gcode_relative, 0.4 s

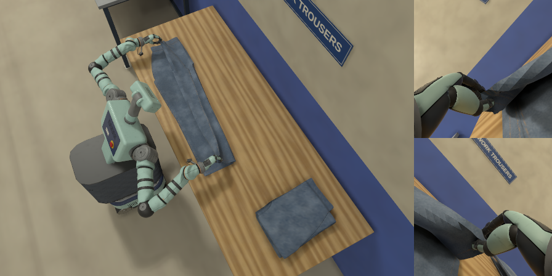R 548 -431 87, 71 1 -70, 70 1 71, 0, tips 15 29 105, 18 43 106, 3 40 107. L 572 554 69, 71 1 -70, -70 -1 -71, 2, tips 20 -35 104, 18 -56 105, 7 -43 108. Base. Camera 233 -1025 1710, 17 41 -90, 90 -43 -3

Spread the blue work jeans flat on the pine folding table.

T1 G91 G1 X-8.7 Y-1.2 Z-8.9 A-0.2 B5.6 C0.9 S0.0
T2 G91 G1 X-3.9 Y1.2 Z-9.3 A-0.2 B4.1 C0.0 S0.0
